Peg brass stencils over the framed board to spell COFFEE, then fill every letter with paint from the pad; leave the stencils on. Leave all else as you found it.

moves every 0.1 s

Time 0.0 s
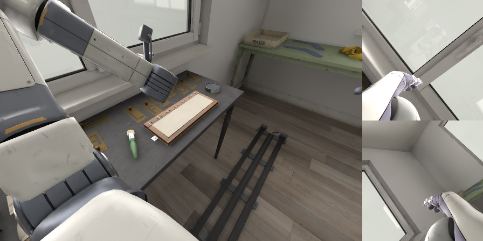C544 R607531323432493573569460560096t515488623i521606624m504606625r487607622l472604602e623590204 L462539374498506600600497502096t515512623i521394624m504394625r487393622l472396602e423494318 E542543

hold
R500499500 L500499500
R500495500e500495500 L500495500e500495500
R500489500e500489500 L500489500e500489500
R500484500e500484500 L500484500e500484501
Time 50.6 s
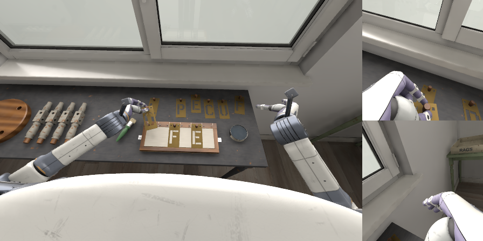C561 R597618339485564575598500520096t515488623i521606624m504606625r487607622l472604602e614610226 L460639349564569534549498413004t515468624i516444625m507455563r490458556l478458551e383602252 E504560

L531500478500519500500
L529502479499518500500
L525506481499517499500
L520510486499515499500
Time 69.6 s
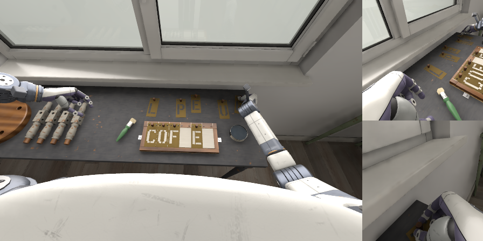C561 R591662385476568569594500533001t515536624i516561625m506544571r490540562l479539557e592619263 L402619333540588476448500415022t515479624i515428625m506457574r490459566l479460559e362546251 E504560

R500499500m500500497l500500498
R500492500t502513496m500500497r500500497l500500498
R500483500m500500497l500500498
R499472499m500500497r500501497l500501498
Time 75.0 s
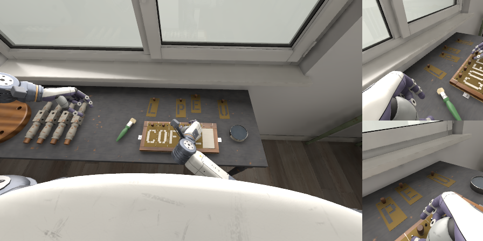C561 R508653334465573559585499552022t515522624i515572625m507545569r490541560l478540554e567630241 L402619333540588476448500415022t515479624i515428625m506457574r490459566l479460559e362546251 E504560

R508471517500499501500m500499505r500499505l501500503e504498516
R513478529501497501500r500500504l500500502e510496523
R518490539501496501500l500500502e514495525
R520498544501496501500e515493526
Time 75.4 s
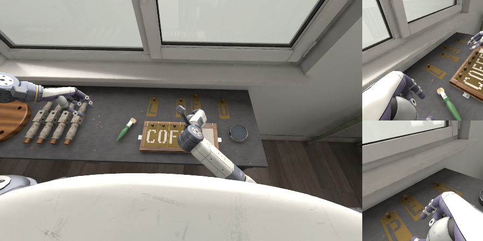C561 R513644345462572558583500555021t515522624i515572625m507544574r490540566l478540558e571629249 L402619333540588476448500415022t515479624i515428625m506457574r490459566l479460559e362546251 E504560

R520501545502496502500e515492525
R520502545502496502500e514491525
R521503545501496501500e512490525
R520504545501497501500e510489526
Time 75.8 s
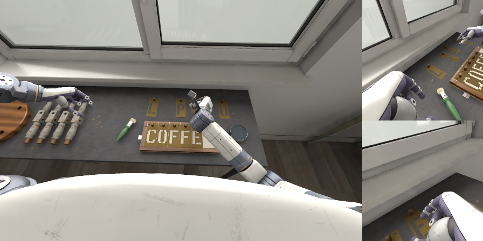C561 R522645364457570557580500560021t515522624i515572625m507544574r490540566l478540559e576625260 L402619333540588476448500415022t515479624i515428625m506457574r490459566l479460559e362546251 E504560

R518507544501497501500
R513511539501498501500
R506516533501498501500
R499520526
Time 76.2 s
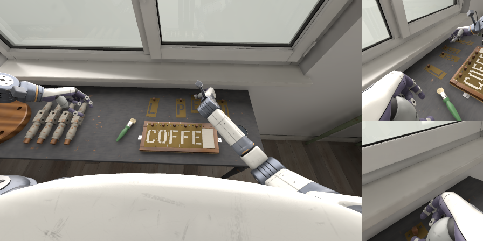C561 R527649381454568556578501563021t515522624i515572625m507544574r490540566l478540559e576621270 L402619333540588476448500415022t515479624i515428625m506457574r490459566l479460559e362546251 E504560

R495521520
R494519513
R495514508e493498507
R498508503
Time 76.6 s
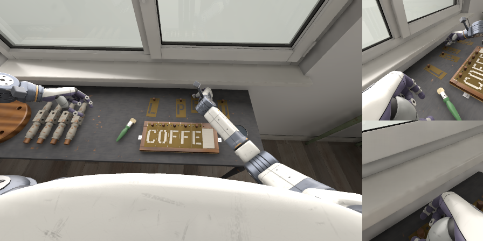C561 R525657388453568556578501563021t515522624i515572625m507544574r490540566l478540559e572620274 L402619333540588476448500415022t515479624i515428625m506457574r490459566l479460559e362546251 E504560

hold
hold
hold
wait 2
R499500500
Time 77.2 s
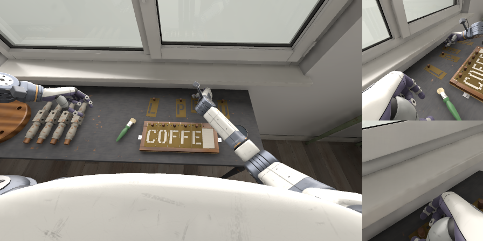C561 R525657388454568556578501563021t515522624i515572625m507544574r490540566l478540559e571620274 L402619333540588476448500415022t515479624i515428625m506457574r490459566l479460559e362546251 E504560

R499500501
hold
hold
hold
R501505500t500505500i500495500
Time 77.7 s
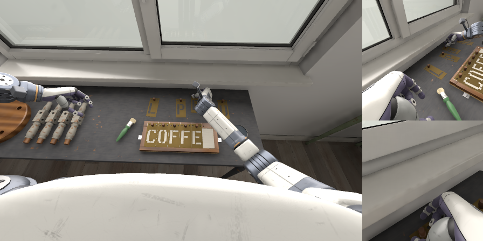C561 R524657388454568556578501563021t515522624i515572625m507544574r490540566l478540559e571620275 L402619333540588476448500415022t515479624i515428625m506457574r490459566l479460559e362546251 E504560

R501510499501500499500
R501512499t500505500i500495500
R501510500t500505500i500495500
R501506500t500504500i500495500
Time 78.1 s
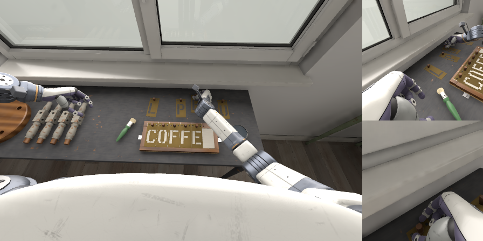C561 R525662388454568557578500563011t515529625i515565625m507544574r490540566l478540559e570620274 L402619333540588476448500415022t515479624i515428625m506457574r490459566l479460559e362546251 E504560

Rt500504500i500495500
Rt500504500i500495500
Rt500505500i500495500
Rt500505500i501495500
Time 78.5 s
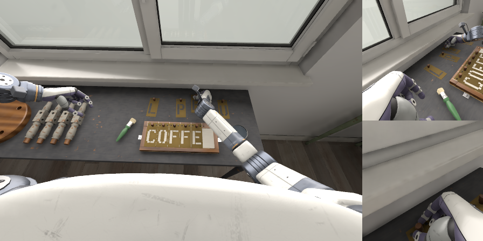C561 R525662388454568557578500563004t515533625i515560626m507544574r490540566l478540559e570621274 L402619333540588476448500415022t515479624i515428625m506457574r490459566l479460559e362546251 E504560

Rt500501500i500498500
Rt500505498i501494498r500500499
Rt501510496i502489496m500500497r500500497l501500498
Rt501513495i502487495
Rt501513496m500500497r500500497l501500497
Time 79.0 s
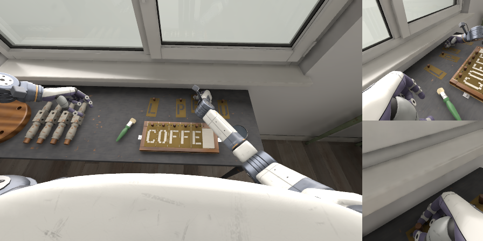C561 R525662388454568557578500563002t515534624i516558625m507544571r490540563l479540557e570621274 L402619333540588476448500415022t515479624i515428625m506457574r490459566l479460559e362546251 E504560

Rt501514496m500500497r500500497
R500498500m500500497l500500498
R501491499m500500497r500500497l500500498
R502483498
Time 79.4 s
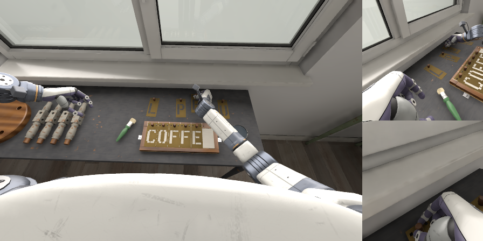C561 R525660388454568557578500563002t515534624i516558625m507544568r490540560l479540555e570621274 L402619333540588476448500415022t515479624i515428625m506457574r490459566l479460559e362546251 E504560

R505478494t502513496m500500497r500501497l500501498
R507475490e515500494
R507470488m500500497r500501498l500501498e517499495
R507467486e517499494
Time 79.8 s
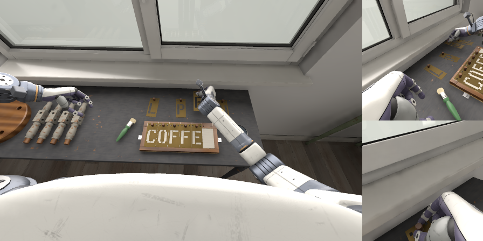C561 R528648383454568557578500563002t515534624i516558625m507544565r490541557l478541552e576621272 L402619333540588476448500415022t515479624i515428625m506457574r490459566l479460559e362546251 E504560

R507474474499500500500m500501498r500501498l500501498e518502485
R508483461e520505474
R509493452e521507466
R509497450499500500500e521506462
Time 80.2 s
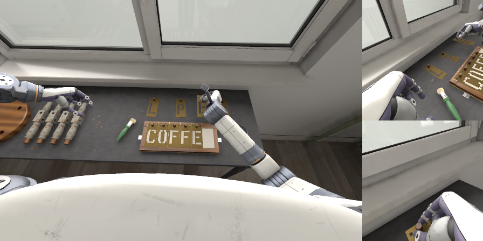C561 R532642367455569556578500563003t515534624i516558625m507545563r490542556l478542551e584622262 L402619333541588476448500415022t515479624i515428625m506457574r490459566l479460559e362546251 E504560

R508500449e519504461
R508501449499501501500e519502460
R509502449e519499459
R509504450499500500500e519497459
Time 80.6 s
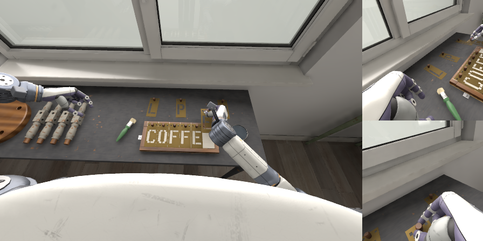C561 R535642345455569556578501562003t515534624i516558625m507545563r490542556l478542551e593623245 L402619333541588476448500415022t515479624i515428625m506457574r490459566l479460559e362546251 E504560

R507510457e515496464
R505517468e510496470
R503520482e505497481
R501519493
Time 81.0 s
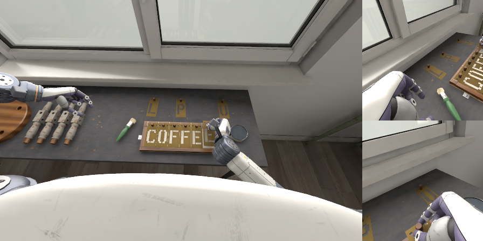C561 R537649333455570555578501562003t515534624i516558625m507545563r490542556l478542551e597622232 L402619333540588476448500415022t515479624i515428625m506457574r490459566l479460559e362546251 E504560

R500512498499500500500
hold
hold
hold
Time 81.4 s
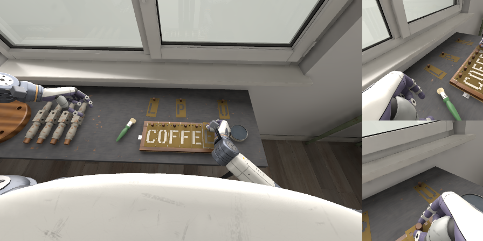C561 R537651333455570555578502562003t515534624i516558625m507545563r490542556l478542551e597622231 L402619333540588476448500415022t515479624i515428625m506457574r490459566l479460559e362546251 E504560

R500501500
R500502501498500499500
R499504501
R499504501497499499500
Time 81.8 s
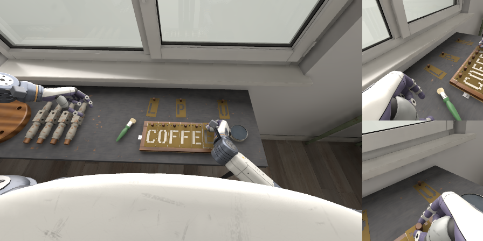C561 R537652333455572553578503562003t515534624i516558625m507545563r490542556l478542551e597622232 L402619333540588476448500415022t515479624i515428625m506457574r490459566l479460559e362546251 E504560

R500505500
R500505500499500499500
R500505500
R500505501501500500500
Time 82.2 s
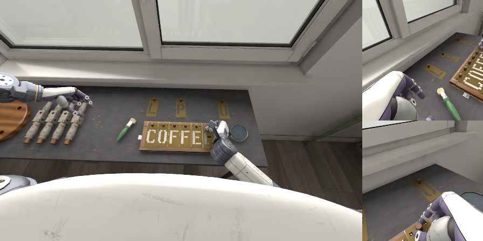C561 R537654333456573552578503563003t515534624i516558625m507545563r490542556l478542551e596622232 L402619333540588476448500415022t515479624i515428625m506457574r490459566l479460559e362546251 E504560

R500505501502500500500
R500505500503500500500
R500504500503500500500
hold
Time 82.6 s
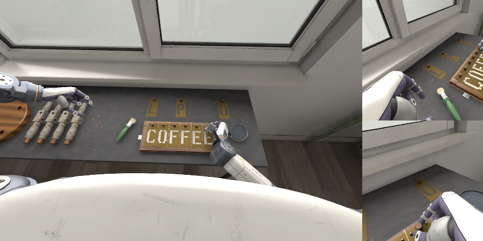C561 R537656333456571555578500563003t515534624i516558625m507545563r490542556l478542551e596622231 L402619333540588476448500415022t515479624i515428625m506457574r490459566l479460559e362546251 E504560

hold
hold
Lt499503501i501495501m500500505
Lt499513502i502487502m499495523
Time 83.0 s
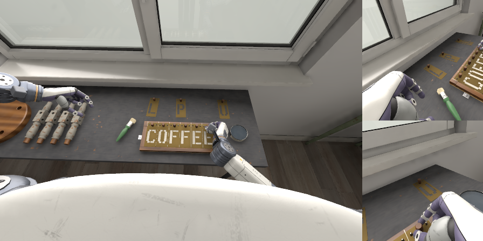C561 R537656333456571555578500563003t515534624i516558625m507545563r490542556l478542551e596622231 L402619333540588476448500415025t515481625i515424626m507457577r490459566l479460559e362546251 E504560

Lt500525501i505476501m498473543
Lt500528498i506474498m498448543
Lt500520496i506482496m499449525
Lm503465507
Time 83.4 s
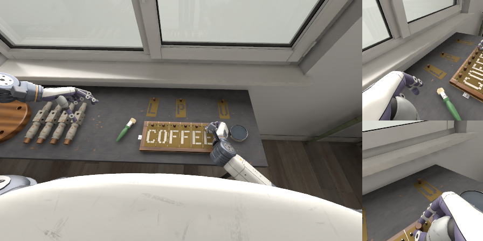C561 R537656333456571555578500563003t515534624i516558625m507545563r490542556l478542551e596622231 L402619333540588476448500415094t515510624i522398625m504405626r490459566l479460559e362546251 E504560

Lm502483500
Lt500501500i501496499
hold
hold
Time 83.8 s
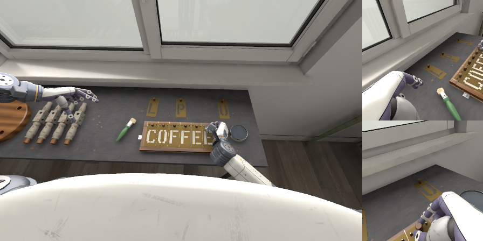C561 R537656333456571555578500563003t515534624i516558625m507545563r490542556l478542551e596622231 L402619333540588476448500415096t515512623i523396625m506394625r490459566l479460559e362546251 E504560

hold
Rt502510497i501491497r499501500 L501500500500502501500t500495501i500506501m500506500
R500499501t501503499i501497499r500501500 L502501500501504501500t500489501i500513501m500512500
Rt500499500i500501500r500499500 L504502500502506502500t500485501m500512500
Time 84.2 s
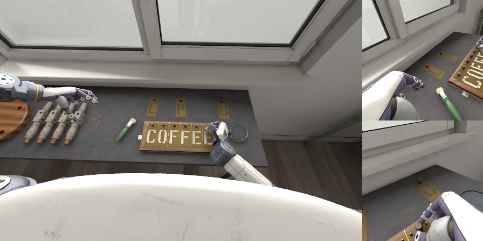C561 R537656333456571555578500563004t515533624i516558625m507545563r490543556l478542551e596622231 L402620333538589475445501417084t515504624i523406627m506403625r490459566l479460559e362547252 E504560

R500499501t500497500i500503500r500499500 L505504500502509504500t500487500m500512500
R500498501t500496500i499505500 L508505499503513505500t500488500i501507499m500512500
R500497500t500489500i499513500m500498503r500500503l500498504 L509506499505516505500t500487500i501510500m500512500
R500492499i499511500m500499503r500499504l500499503 L510507498506517506500t500487500i500511500m500512500
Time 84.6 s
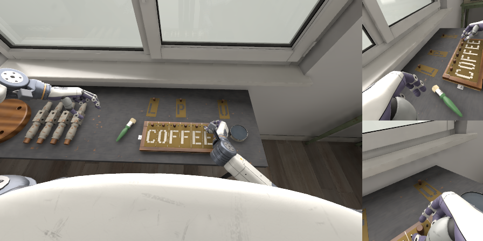C561 R537655333456571555578500563016t515525624i515568625m507544565r490541558l478540553e596622231 L405622333527593474429500429055t515487624i524416626m506418625r490459566l479460559e362550254 E504560

R500486498t500494500i500507500m499499507r500499507l501498506e505498503 L510507498506517506500t500490500i500511500m500511500
R502473499t500499500m499500506e508496506 L510506498506517505500t500498500i500506500m500505500
R506462500m500500506r500500502l500500503e509495507 L510507498506517504500t500498500i500506500m500504500e502512506
R518459502500503501500m500499503r500500502l500500502e513493505 L510507497507517504500t500499500i500502500m500501500
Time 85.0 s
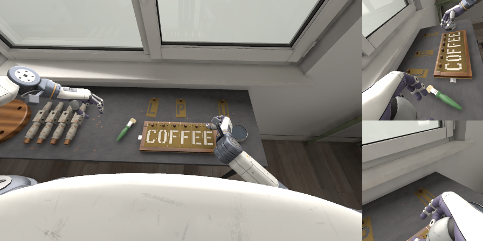C561 R539642333456571555578500562021t515521624i515572625m506543572r490540563l478539558e598621233 L409625332514596477414500449040t515481624i524426626m506426625r490459566l479460559e363554257 E504560

R530463502501506501500m500500502r500500502e517491502 L510508496507517504500t501494499i500504499m500504499r500500498l500500499
R541472502502509501500m500500502e521487496 L510506497508518504500t500498500m500501500r500501500l500501500
R548481502502510501500r500500502l500500501e523484492 L510507497507518503500t500494499i500504499m500503499r500500499l500500499
R551486503501510501500e524482490 L509507497507517502500t500501500i500499500m500499500r500500501l500500501
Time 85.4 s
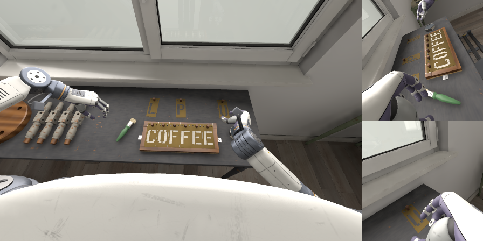C561 R557631335462569562586500552021t515522624i515572625m506543574r490540566l478539559e607616232 L412628331504599486404500473032t515476624i524429625m506429625r490460565l479461559e364558260 E504560

R552487503501510501500e524482490 L509508497508517502500
R550487503502510501500e523481490 L509508497508517501500i500498501
R550488503502510500500e521480491 L508507497508517501500
R551487503502510500500e520480491 L508507497508517500500
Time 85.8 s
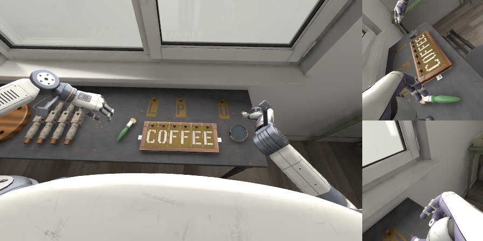C561 R579626336471567568592500539021t515522624i515572625m506543574r490540566l478539560e617608227 L416631330500600498400500498036t515479624i524427626m506428625r490460566l478461560e365560261 E504560

R552488503502510500500e519480491 L508508497508517500500
R550488503502510500500e517480493 L508508497507517499500
R549487503501510500500e515481494 L507508497508517499500
R543489503501509500500e511484495 L506509497508517498500
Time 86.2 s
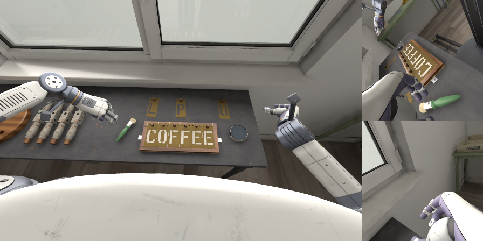C561 R601620338480565573597500526021t515522624i515572625m506543574r490540566l478539560e625599224 L419635329502600509403500523036t515479624i524427626m506428625r490460566l478461560e366563263 E504560

R534491502501507500500e508489496 L506509498508517498500
R523494501501505500500e505493497 L506509498507517497500
R514497501501503500500 L507512497506515497500
R506499501 L512522497504509498500
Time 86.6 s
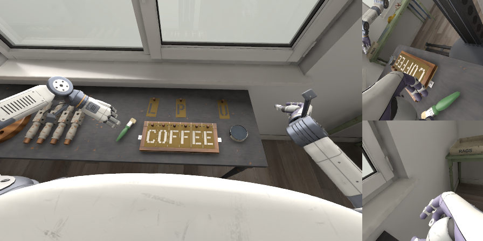C561 R610618338485564575598500520021t515522624i515572625m506543574r490540566l478539560e627595223 L422640329509598518410500544036t515479624i524427626m506428625r490460566l478461560e367566264 E504560

L517532496
L516530497500501500500
L509521498
L504511499
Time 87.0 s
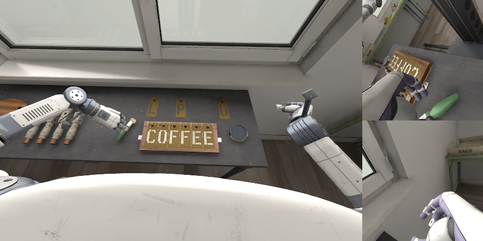C561 R610618338485564575598500520021t515522624i515572625m506543574r490540566l478539560e627595222 L428651327509598518411500546037t515479624i524427626m506428625r490460566l478461560e370573266 E504560

hold
hold
hold
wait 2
L499499500
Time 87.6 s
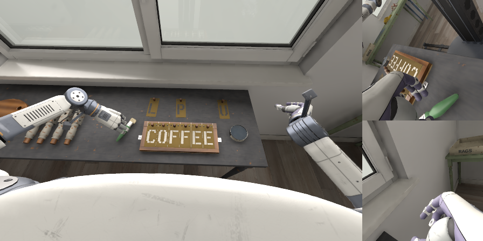C561 R610618338485564575598500520021t515522624i515572625m506543574r490540566l478539560e627595223 L428651327509598518411500546037t515479624i524427626m506428625r490460566l478461560e370574266 E504560

hold
hold
hold
L500508500t500496501i500506500m500504501
L500516499
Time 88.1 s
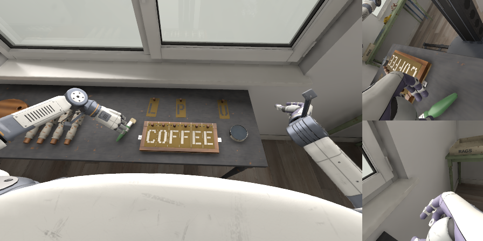C561 R610618338485564575598500520021t515522624i515572625m506543574r490540566l478539560e627595223 L428653327509598518411500546032t515477625i524430626m506429625r490460566l478461560e370574266 E504560

L500521499t500495500i500506500m500504500
L501520499t500494500i500506500m500506500
L500518500t500494500i500506500
L500515500t500495500i500506500m500505500
